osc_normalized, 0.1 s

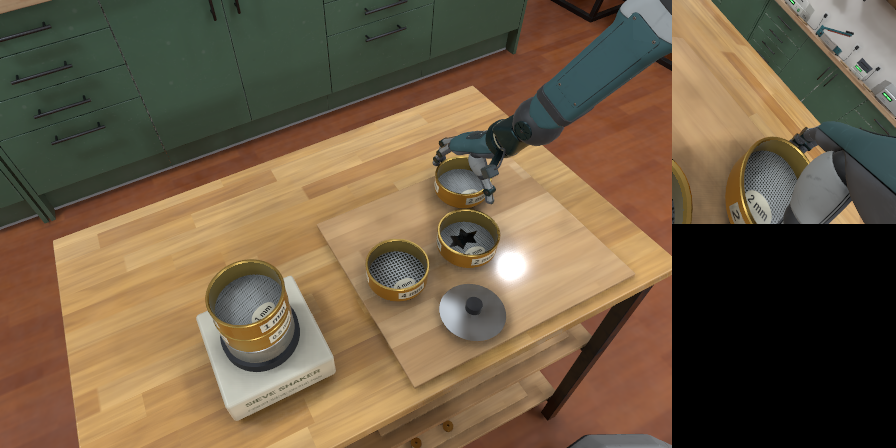R 698 84 41, 0 0 -100, 99 10 0, 96, tips 15 -22 118, 21 116 118, 4 116 119. Base. Camera 184 601 763, 59 -27 -77, -49 -87 -7

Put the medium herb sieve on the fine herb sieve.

[0.000, 0.000, 0.000, 0.000, 0.000, 0.000, -1.00, 0.000, 0.000, 0.000, 0.000, 0.000, 0.000, 0.000, 0.000, 0.000, 0.000, 0.000, 0.000]
